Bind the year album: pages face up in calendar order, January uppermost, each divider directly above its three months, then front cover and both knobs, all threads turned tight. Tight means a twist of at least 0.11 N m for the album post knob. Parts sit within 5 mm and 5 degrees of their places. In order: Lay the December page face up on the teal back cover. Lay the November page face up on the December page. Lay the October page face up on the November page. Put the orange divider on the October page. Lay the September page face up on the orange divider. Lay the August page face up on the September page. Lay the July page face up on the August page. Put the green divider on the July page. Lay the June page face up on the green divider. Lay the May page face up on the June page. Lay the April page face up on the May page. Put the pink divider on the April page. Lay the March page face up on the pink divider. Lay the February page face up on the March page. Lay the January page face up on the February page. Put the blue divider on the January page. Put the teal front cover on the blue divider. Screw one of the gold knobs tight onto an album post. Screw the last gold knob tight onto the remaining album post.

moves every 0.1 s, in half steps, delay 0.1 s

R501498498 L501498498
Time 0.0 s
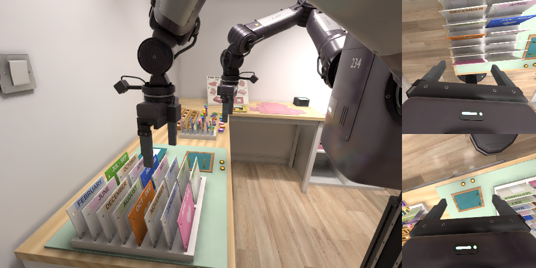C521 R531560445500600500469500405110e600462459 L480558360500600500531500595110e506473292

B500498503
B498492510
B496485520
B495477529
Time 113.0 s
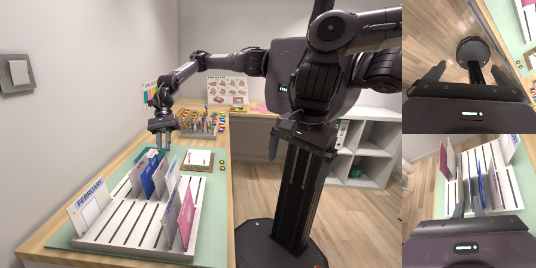C521 R471583414506570429403522513020e504510526 L559566355506598517440490579110e625481323

R501496494
hold
hold
hold
R504508501e494494493
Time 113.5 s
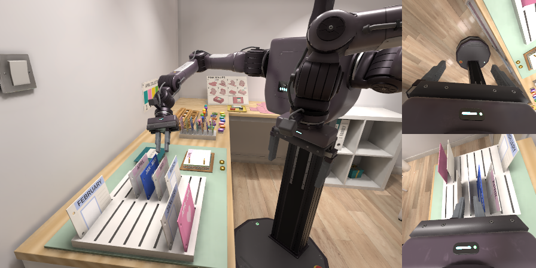C521 R471583412505569428403519512020e503510526 L559566355506598517440490579110e625481323

R506520501
R508532500
R511542502
R508534500500502502500
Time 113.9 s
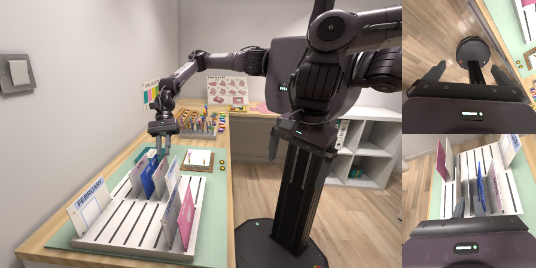C521 R472588412505569428403519512020e502510524 L559566355506598517440490579110e625481323

R507524503
R507512503
hold
hold
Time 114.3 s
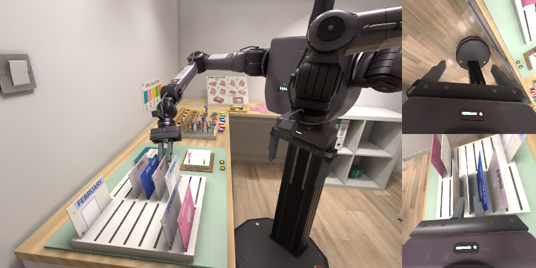C521 R472593413504570428403519513020e502511524 L559566355506598517440490579110e625481323

R502498500500500500480
hold
hold
hold
hold
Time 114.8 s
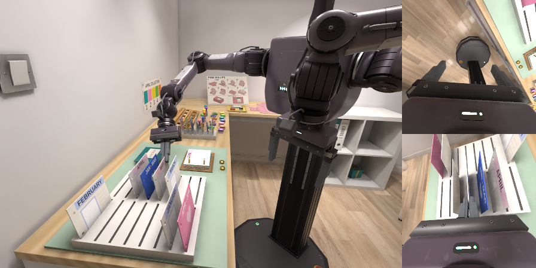C521 R472593413504570428403519513002e502511524 L559566355506598517440490579110e625481323

hold
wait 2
R498478500
R494454501
R488426501
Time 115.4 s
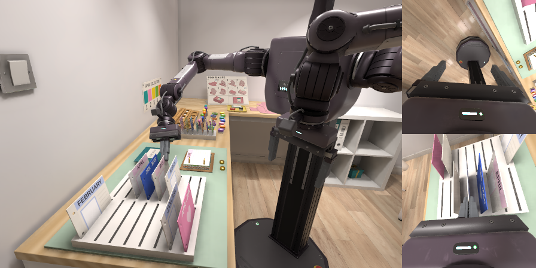C521 R471589413504570428403519513001e503510525 L559566355506598517440490579110e625481323

R486406501
R486402503
R487412505500500498500
R496434511501500494500
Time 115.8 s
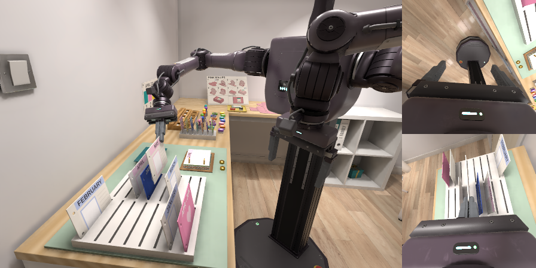C521 R468569414504569428403519513001e505507528 L559566355506598517440490579110e625481323

R505458523501500485500
R518478541500502475500
R527492553501504469500
R534500558500504465500
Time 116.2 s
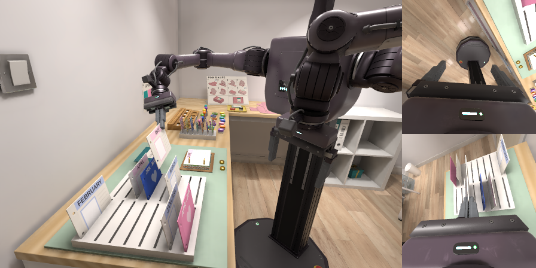C521 R471563422514568428408535515001e509507532 L559566355506598517440490579110e625481323

R534504560500504463500
R532506560501504461500
R534508558502504463500
R534512558502504463500
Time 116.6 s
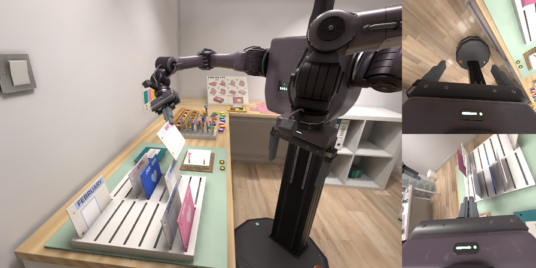C521 R478565435531562427422560518001e514508537 L559566355506598517440490579110e625481323

R534514560502504463500
R534518560502504463500e512510509
R532522558502504463500e507512504
R532524558500504463500
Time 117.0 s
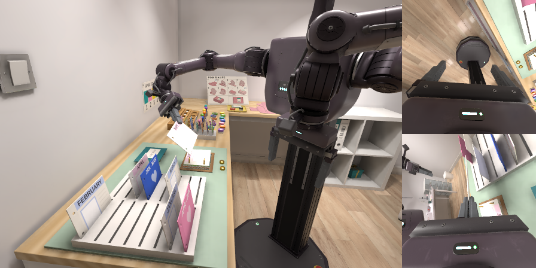C521 R485569448545551427443580521001e518510541 L559566355506598517440490579110e625481323

R532528558500504463500
R532534558502504463500
R530534557502504463500
R529540553502502463500
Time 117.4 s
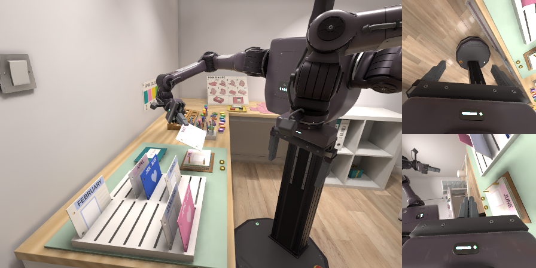C521 R491576461555537425469592522001e518511541 L559566355506598517440490579110e625481323

R525548546502502465500
R520560532500504465500
R515568521501504469500
R509558512501502477500
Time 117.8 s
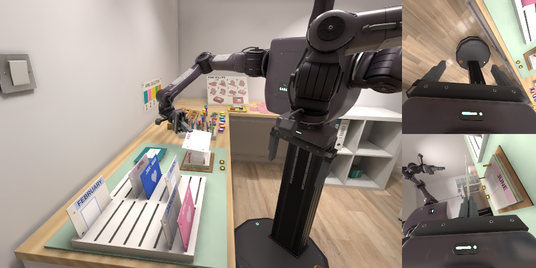C521 R495589469560521423495597523001e510513533 L559566355506598517440490579110e625481323

R505542503501502485500
R504524499
R504510501501500498500
hold
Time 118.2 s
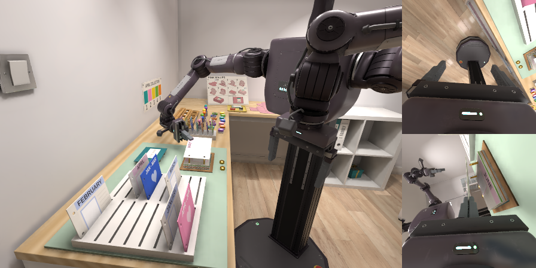C521 R496596469562517423502597523001e507516530 L559566355506598517440490579110e625481323

R502500500
hold
hold
R502500501
R502502501500502500500
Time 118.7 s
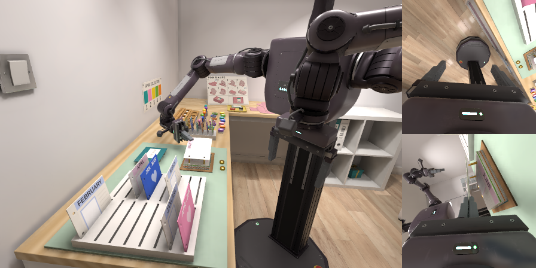C521 R496596469562517423502597524001e507516529 L559566355506598517440490579110e625481323

R502508500
R504516499
R504518499
R502518501
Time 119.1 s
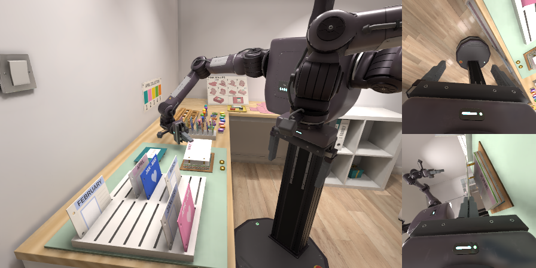C521 R496599469561517423503597524001e507518529 L559566355506598517440490579110e625481323

R502518500
R504516499500500500527
R502508500
R502502500
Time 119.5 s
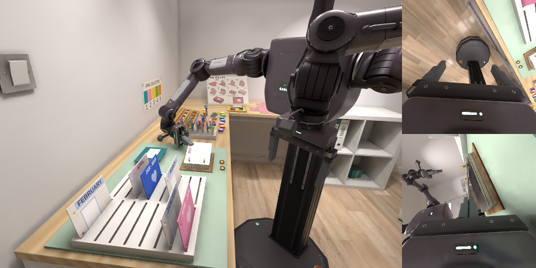C521 R496603469561517423503597524001e506521527 L559566355506598517440490579110e625481323

hold
hold
hold
R502498501
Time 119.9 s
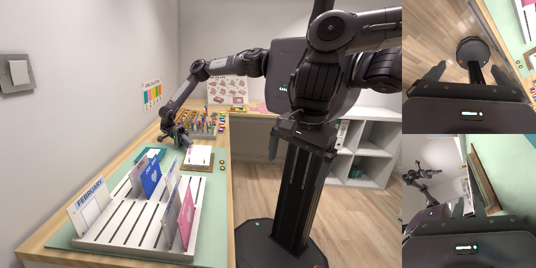C521 R496603469561517423503597524028e506521527 L559566355506598517440490579110e625481323

R498498509
R490498519
R484498530
R480498537
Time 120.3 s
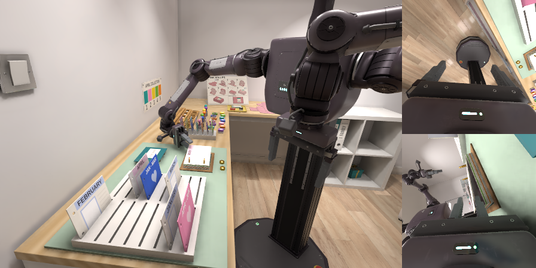C521 R494603472561517423503597523028e505520526 L559566355506598517440490579110e625481323

R481498533
R487496524
R497496513
hold
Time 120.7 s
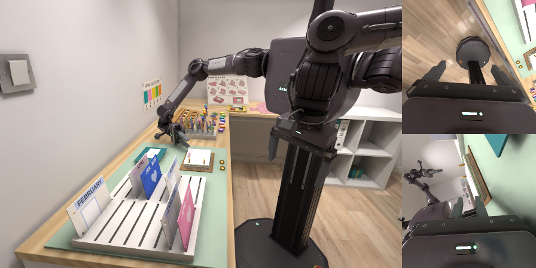C521 R490603479561517423503597524028e503520524 L559566355506598517440490579110e625481323

hold
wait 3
R502500500
R501500498
hold
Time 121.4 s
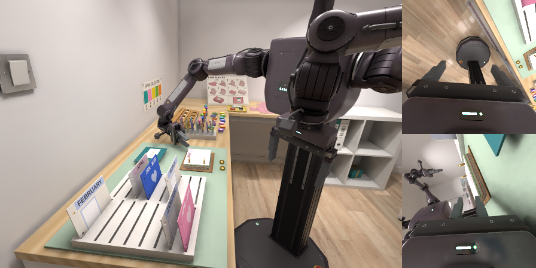C521 R490603479561517423503597524028e503520524 L559566355506598517440490579110e625481323

hold
hold
R498492490499498506492
R491488478499498515500
